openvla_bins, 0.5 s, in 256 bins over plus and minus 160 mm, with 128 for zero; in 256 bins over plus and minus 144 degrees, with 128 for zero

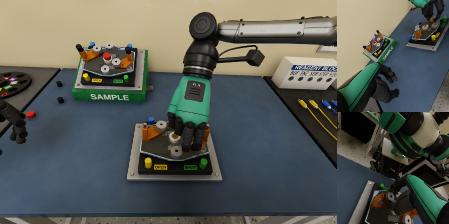R 52 61 374, -6 75 66, -22 64 -74, 19, tips 15 30 124, 24 65 125, 6 64 125, -10 43 56, -22 42 51. L -302 58 307, -6 73 68, -41 61 -68, 21, tips 15 -28 125, 24 -65 126, 6 -64 126, -10 -40 66, -22 -39 60. Base. Head -16 32. Camera 378, 6 -73 -69

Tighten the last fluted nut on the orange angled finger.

128 128 128 129 113 114 57 126 116 131 129 134 130 128 134 130 128 127 128 128 128 128 128 128 128 128 128 128 57 128 128 128 128 128 128 128 128 128 128 128 128 128 128 128 128 128 128 128 128
